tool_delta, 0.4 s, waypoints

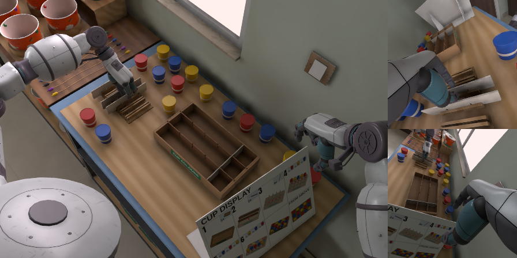R 324 780 441, 0 100 0, -37 0 93, 48, tips 22 11 153, 22 104 155, 8 55 93. L -254 1105 885, 9 99 -6, -81 10 58, 3, tips 21 -41 153, 24 -75 155, 9 -54 93. Camera 1169, 2 84 54, 100 -2 0

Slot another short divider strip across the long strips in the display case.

R500500500500500500499t500500500i500500500m500500500 L500500503500500500501t500500499i500500500m500500500
